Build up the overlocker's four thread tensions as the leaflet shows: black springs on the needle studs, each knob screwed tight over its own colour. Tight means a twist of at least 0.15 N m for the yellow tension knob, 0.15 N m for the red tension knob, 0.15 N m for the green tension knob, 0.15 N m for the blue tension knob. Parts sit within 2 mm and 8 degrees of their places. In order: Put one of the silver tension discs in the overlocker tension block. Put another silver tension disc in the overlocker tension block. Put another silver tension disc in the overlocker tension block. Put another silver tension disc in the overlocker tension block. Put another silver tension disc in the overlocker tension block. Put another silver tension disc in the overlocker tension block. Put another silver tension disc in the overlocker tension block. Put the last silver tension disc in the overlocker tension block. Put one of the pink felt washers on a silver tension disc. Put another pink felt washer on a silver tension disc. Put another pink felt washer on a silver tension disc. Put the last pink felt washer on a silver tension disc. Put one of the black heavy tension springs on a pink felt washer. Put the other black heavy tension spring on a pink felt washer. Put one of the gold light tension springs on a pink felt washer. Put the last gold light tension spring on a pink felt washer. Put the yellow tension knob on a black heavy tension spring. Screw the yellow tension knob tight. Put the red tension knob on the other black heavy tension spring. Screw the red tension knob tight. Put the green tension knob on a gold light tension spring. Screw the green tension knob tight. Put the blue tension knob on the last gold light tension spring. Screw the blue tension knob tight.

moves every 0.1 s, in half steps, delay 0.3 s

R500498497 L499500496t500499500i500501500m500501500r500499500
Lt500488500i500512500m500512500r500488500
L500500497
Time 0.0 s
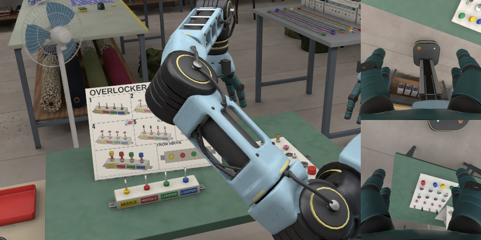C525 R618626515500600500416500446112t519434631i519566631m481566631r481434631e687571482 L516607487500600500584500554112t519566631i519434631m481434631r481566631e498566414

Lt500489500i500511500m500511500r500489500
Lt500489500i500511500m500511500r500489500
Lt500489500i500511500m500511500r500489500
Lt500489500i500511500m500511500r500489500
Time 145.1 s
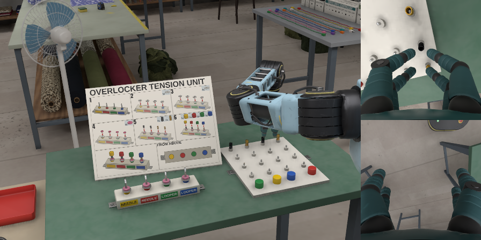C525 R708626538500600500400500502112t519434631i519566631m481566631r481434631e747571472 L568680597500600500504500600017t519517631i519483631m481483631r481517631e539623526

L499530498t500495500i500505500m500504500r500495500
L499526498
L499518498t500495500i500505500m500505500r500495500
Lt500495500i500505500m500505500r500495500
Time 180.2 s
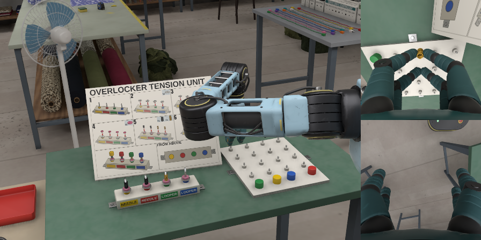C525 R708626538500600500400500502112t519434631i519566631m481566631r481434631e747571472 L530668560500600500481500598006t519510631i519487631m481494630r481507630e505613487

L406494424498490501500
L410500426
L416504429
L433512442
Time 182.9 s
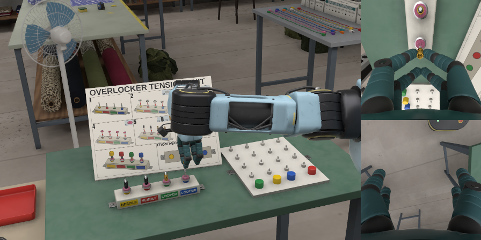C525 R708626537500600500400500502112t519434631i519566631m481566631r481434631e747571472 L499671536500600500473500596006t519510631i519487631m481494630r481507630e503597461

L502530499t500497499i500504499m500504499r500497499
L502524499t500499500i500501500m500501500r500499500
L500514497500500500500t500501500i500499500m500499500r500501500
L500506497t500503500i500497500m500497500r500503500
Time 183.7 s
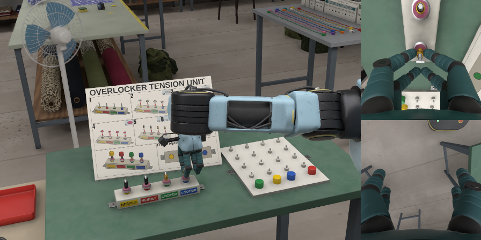C525 R708626537500600500400500502112t519434631i519566631m481566631r481434631e747571472 L499678536500600500473500596014t519514631i519484631m481490631r481510631e502599463

L502496499i500502500
L502484499i500501500
L503468498t500504500i500497500m500495500r500505500
L508444497
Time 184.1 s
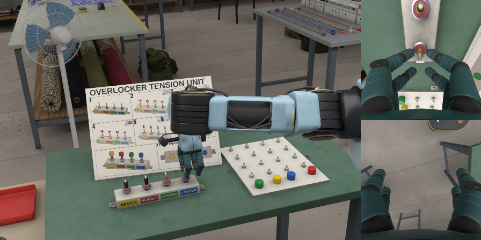C525 R708626538500600500400500502112t519434631i519566631m481566631r481434631e747571472 L499678536500600500473500596018t519517631i519483631m481484631r481516631e502599463

L519428496
L550442499
L583472500
L608500501
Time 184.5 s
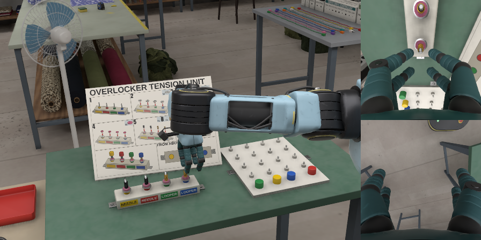C525 R708626538500600500400500502112t519434631i519566631m481566631r481434631e747571472 L500670536500600500473500596024t519521631i519480631m481480631r481520631e503597461

L615514500
L615520500
L614522499
L614526499
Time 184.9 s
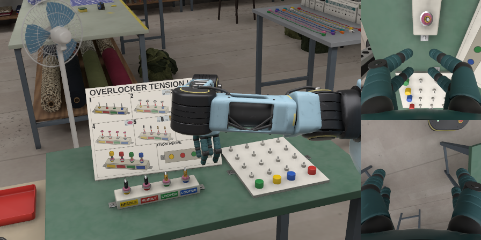C525 R708626538500600500400500502112t519434631i519566631m481566631r481434631e747571472 L519668536499600500473500596025t519521631i519479631m481479631r481521631e503597463

L614528499
L612528500
L612528500
L609526499
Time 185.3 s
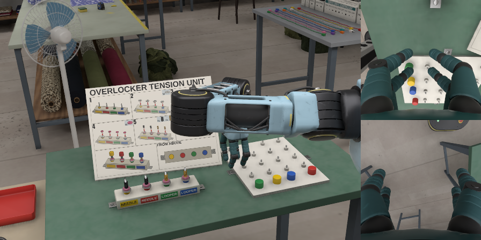C525 R708626537500600500400500502112t519434631i519566631m481566631r481434631e747571472 L539673537499600500473500596025t519521631i519479631m481479631r481521631e502602470

L602524500
L582520499
L562516498e515528546
L537508496e508512526
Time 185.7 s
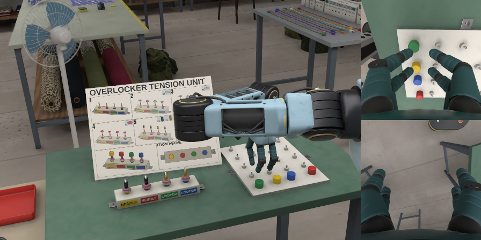C525 R708626538500600500400500502112t519434631i519566631m481566631r481434631e747571472 L558678537499600500473500596025t519521631i519479631m481479631r481521631e504613482

Le502502510
L503500498
hold
hold
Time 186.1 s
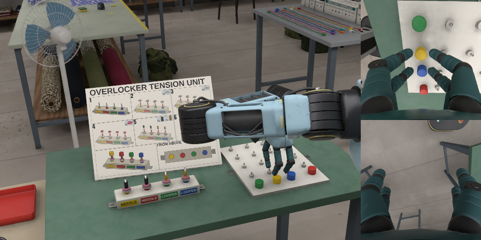C525 R708626538500600500400500502112t519434631i519566631m481566631r481434631e747571472 L564679537500600500473500596025t519521631i519479631m481479631r481521631e506617488

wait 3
L499500498
hold
hold
L499512498
L499526498
L499538498
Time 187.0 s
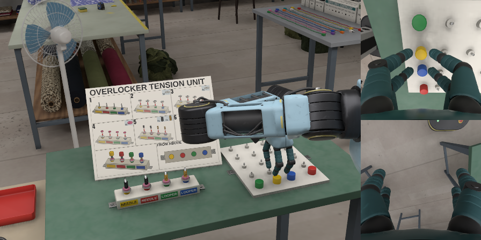C525 R708626538500600500400500502112t519434631i519566631m481566631r481434631e747571472 L564680537500600500473500596025t519521631i519479631m481479631r481521631e506617488

L499542498t500495500i500505500m500504500r500496500
L499536498
L499524498t500495500i500505500
L500512497t500495500i500505500m500504500r500496500
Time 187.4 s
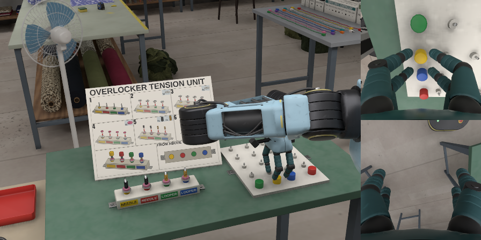C525 R708626538500600500400500502112t519434631i519566631m481566631r481434631e747571472 L564685537500600500473500596024t519520631i519480631m481479631r481520631e506618488

Lt500495500i500505500m500504500r500496500
Lt500495500i500505500m500504500r500496500
Lt500495500i500505500m500504500r500496500
Lt500495500i500505500m500504500r500496500
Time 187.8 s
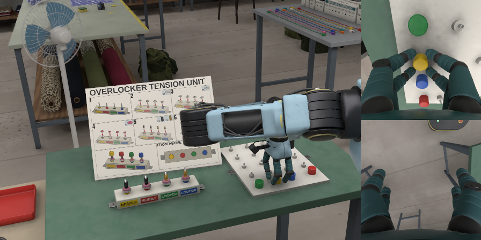C525 R708626538500600500400500502112t519434631i519566631m481566631r481434631e747571472 L564689537500600500473500596009t519512631i519487631m481485631r481515631e506619489

Lt500495500i500505500m500504500r500496500
Lt500495500i500505500m500504500r500496500
Li500504500m500504500r500496500
Lm500504501r500496501
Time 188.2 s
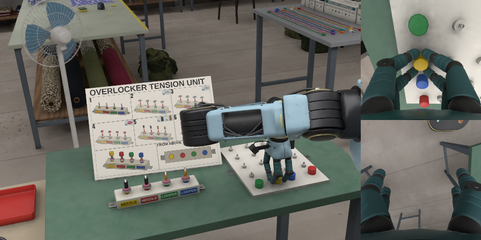C525 R708626538500600500400500502112t519434631i519566631m481566631r481434631e747571472 L564689537500600500473500596000t519507631i519492631m481489631r481511631e506619489

Lm500504500r500496500
Lr500497500
Lt500495497i500509496m500505497r500495497
Lt500492496i500513494m500509495r500491495
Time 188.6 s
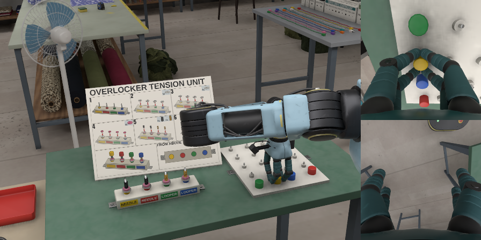C525 R708626538500600500400500502112t519434631i519566631m481566631r481434631e747571472 L564689537500600500473500596000t519506632i519492632m481492632r481508632e506619489

Li500513494m500509495r500491495
Lm500508496r500492496
hold
hold
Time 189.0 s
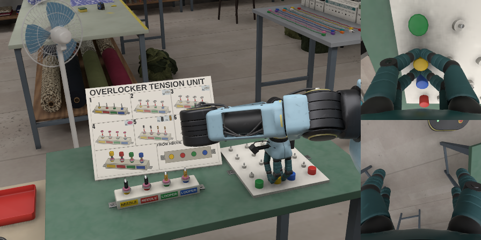C525 R708626538500600500400500502112t519434631i519566631m481566631r481434631e747571472 L564689537500600500473500596000t519505631i519494632m481494630r481506630e506619489

L499482498
L496464498
L483440497
L464428494m500508496
L434434490t500491497i500514494m500510496r500491496
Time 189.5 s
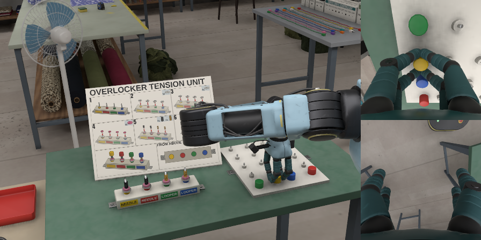C525 R708626538500600500400500502112t519434631i519566631m481566631r481434631e747571472 L563685537500600500473500596000t519505631i519494632m481494630r481506630e506618488

L408450486t500491496i500515493m500511495r500489495
L389464485t500490496
L384468484t500492496i500514493m500510496r500491496
L383470482t500493497i500512495m500508497r500493497
